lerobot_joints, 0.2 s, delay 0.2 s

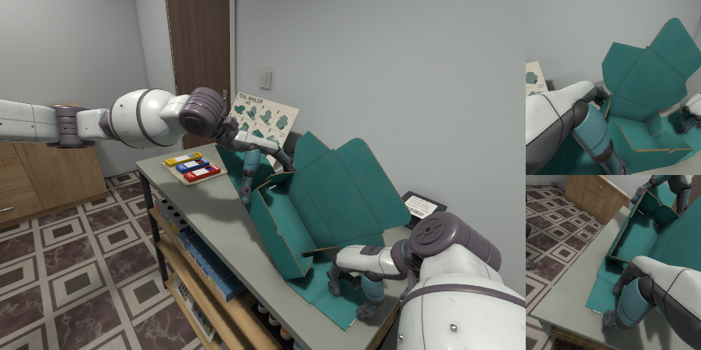R joints 67 45 -44 83 89 -81 -62, 730 -275 27, -1 -5 -100, 8 100 -5, 26, tips 21 28 153, 21 93 156, 8 55 93. L joints 81 38 -63 111 42 -69 74, 741 -3 173, 5 -38 -92, -100 1 -5, 119, tips 18 22 147, 30 -138 147, 7 -137 152. Torso joints 499. Base. Camera 347 -378 509, 61 63 -48, 74 -67 5
{"right_j1.pos": 67.0, "right_j2.pos": 44.6, "right_j3.pos": -44.1, "right_j4.pos": 82.7, "right_j5.pos": 88.9, "right_j6.pos": -80.7, "right_j7.pos": -62.0, "right_grip.pos": 22, "right_thumb_x.pos": 21.4, "right_thumb_y.pos": 27.6, "right_thumb_z.pos": 153.2, "right_index_x.pos": 21.3, "right_index_y.pos": 93.1, "right_index_z.pos": 155.8, "right_middle_x.pos": 8.5, "right_middle_y.pos": 54.6, "right_middle_z.pos": 92.8, "left_j1.pos": 80.7, "left_j2.pos": 37.7, "left_j3.pos": -63.2, "left_j4.pos": 110.9, "left_j5.pos": 41.8, "left_j6.pos": -69.2, "left_j7.pos": 73.5, "left_grip.pos": 100, "left_thumb_x.pos": 18.3, "left_thumb_y.pos": 22.4, "left_thumb_z.pos": 146.7, "left_index_x.pos": 30.0, "left_index_y.pos": -137.6, "left_index_z.pos": 147.0, "left_middle_x.pos": 6.9, "left_middle_y.pos": -136.6, "left_middle_z.pos": 151.7, "t1.pos": 498.5, "forward.pos": 0.0, "left.pos": 0.0, "turn_left.pos": 0.0}

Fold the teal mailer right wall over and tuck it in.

{"right_j1.pos": 67.5, "right_j2.pos": 46.4, "right_j3.pos": -38.7, "right_j4.pos": 80.4, "right_j5.pos": 97.8, "right_j6.pos": -84.6, "right_j7.pos": -68.0, "right_grip.pos": 21, "right_thumb_x.pos": 21.6, "right_thumb_y.pos": 27.6, "right_thumb_z.pos": 153.2, "right_index_x.pos": 21.6, "right_index_y.pos": 89.5, "right_index_z.pos": 155.2, "right_middle_x.pos": 8.4, "right_middle_y.pos": 53.9, "right_middle_z.pos": 91.9, "left_j1.pos": 67.4, "left_j2.pos": 46.1, "left_j3.pos": -57.3, "left_j4.pos": 108.9, "left_j5.pos": 47.0, "left_j6.pos": -44.1, "left_j7.pos": 72.4, "left_grip.pos": 100, "left_thumb_x.pos": 18.3, "left_thumb_y.pos": 9.5, "left_thumb_z.pos": 150.6, "left_index_x.pos": 30.0, "left_index_y.pos": -129.0, "left_index_z.pos": 149.8, "left_middle_x.pos": 6.2, "left_middle_y.pos": -124.2, "left_middle_z.pos": 154.0, "t1.pos": 499.0, "forward.pos": 0.1, "left.pos": 0.0, "turn_left.pos": 0.0}
